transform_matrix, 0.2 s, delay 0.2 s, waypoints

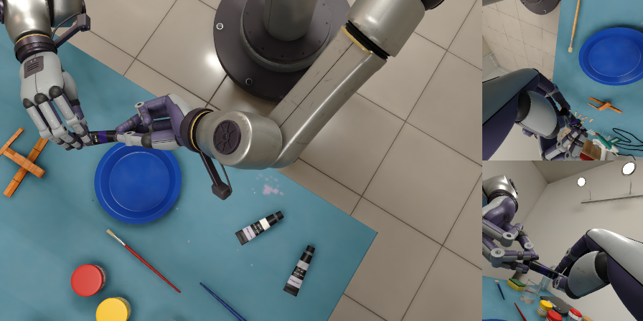R 745 36 938, 37 78 -50, 35 38 86, 2, tips 16 39 137, 23 59 138, 6 58 138, -12 54 132. L 700 90 940, 69 -69 -23, 59 35 73, 0, tips 14 -44 135, 24 -68 138, 6 -52 132, -11 -28 73. Camera 716 345 1683, -13 -10 -99, -61 79 0
right matrix: -0.862 0.349 0.367 0.745 0.488 0.381 0.785 0.036 0.134 0.856 -0.499 0.938; gripper: 0.002; thumb: 0.016 0.039 0.137; index: 0.023 0.059 0.138; middle: 0.006 0.058 0.138; ring: -0.012 0.054 0.132
left matrix: 0.420 0.589 0.690 0.700 0.636 0.352 -0.687 0.090 -0.647 0.728 -0.227 0.940; gripper: 0.000; thumb: 0.014 -0.044 0.135; index: 0.024 -0.068 0.138; middle: 0.006 -0.052 0.132; ring: -0.011 -0.028 0.073

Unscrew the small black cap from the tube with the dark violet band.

right matrix: -0.864 0.348 0.365 0.745 0.486 0.381 0.787 0.035 0.135 0.857 -0.498 0.938; gripper: 0.000; thumb: 0.017 0.065 0.126; index: 0.021 0.039 0.129; middle: 0.005 0.055 0.136; ring: -0.012 0.051 0.131
left matrix: 0.387 0.624 0.678 0.702 0.622 0.366 -0.692 0.091 -0.680 0.690 -0.246 0.938; thumb: 0.018 -0.057 0.130; index: 0.023 -0.053 0.133; middle: 0.005 -0.053 0.133
